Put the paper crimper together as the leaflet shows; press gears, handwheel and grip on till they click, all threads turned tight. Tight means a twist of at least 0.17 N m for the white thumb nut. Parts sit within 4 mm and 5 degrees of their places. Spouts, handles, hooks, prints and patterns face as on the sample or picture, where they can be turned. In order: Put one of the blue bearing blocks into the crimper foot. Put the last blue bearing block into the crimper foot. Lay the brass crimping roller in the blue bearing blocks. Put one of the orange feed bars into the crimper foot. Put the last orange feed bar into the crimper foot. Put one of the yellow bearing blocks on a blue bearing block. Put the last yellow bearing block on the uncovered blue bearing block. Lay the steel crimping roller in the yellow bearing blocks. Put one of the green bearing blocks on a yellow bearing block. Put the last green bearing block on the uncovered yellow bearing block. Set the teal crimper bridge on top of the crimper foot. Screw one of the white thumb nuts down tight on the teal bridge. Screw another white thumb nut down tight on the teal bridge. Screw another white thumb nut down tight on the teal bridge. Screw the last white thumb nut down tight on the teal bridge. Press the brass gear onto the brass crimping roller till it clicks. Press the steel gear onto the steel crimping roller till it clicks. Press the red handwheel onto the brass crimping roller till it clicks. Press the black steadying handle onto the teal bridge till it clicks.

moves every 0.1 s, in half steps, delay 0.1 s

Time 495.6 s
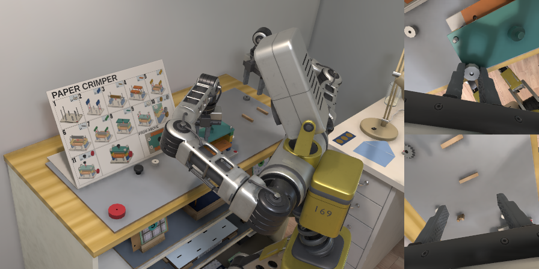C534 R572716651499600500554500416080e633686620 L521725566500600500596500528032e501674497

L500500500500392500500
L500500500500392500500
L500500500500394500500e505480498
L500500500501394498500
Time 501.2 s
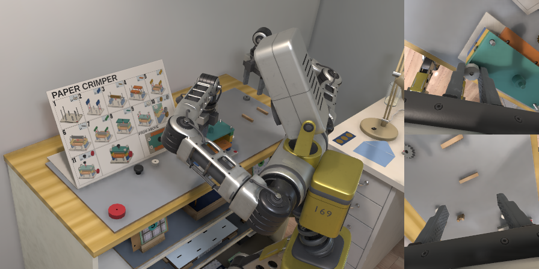C534 R572716651499600500554500416080e632686620 L521725566500600499563500578023e501673497

L500502500503610499500
L500502500503610499500
L500502500503604499500
L500502500501564498500
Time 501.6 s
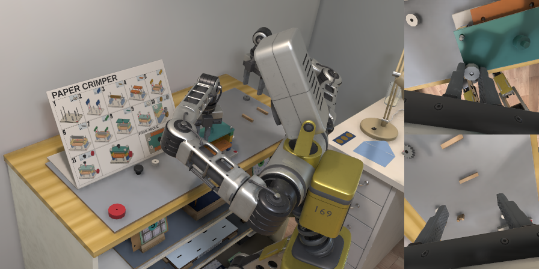C534 R572716651499600500554500416080e632686620 L521725566500600500600500498023e501675497

L500502500501522498500
L500502500501504498500
hold
L500502500501492498510
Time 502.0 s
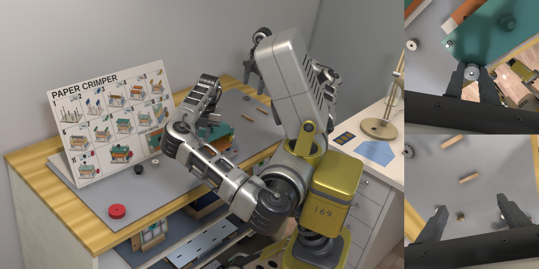C534 R572715651499600500554500416080e632686620 L521725566499600500599501487023e501675497

L500502500501454498500
L500500500501412498500
L500498500501392498500
L500500500501390498500e503482499
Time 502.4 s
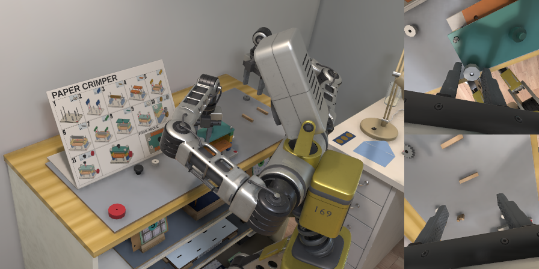C534 R572715651500600500554500416080e632686620 L521725566500600500595500531033e501674497

L500500500500390500500
L500500500500390500500
L500500500500390500500
L500500500500390500500
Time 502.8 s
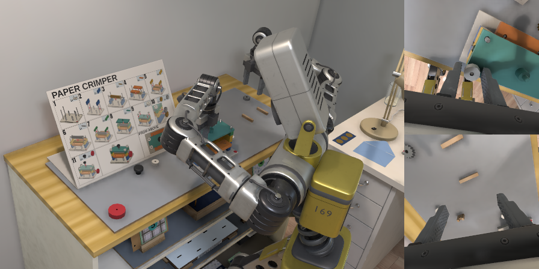C534 R572716651499600500554500416080e633686620 L521725566500600500532500595033e501671497

L500500500500390500500
L500498500501388498500
L500500500500388500500
L500500500500390500500
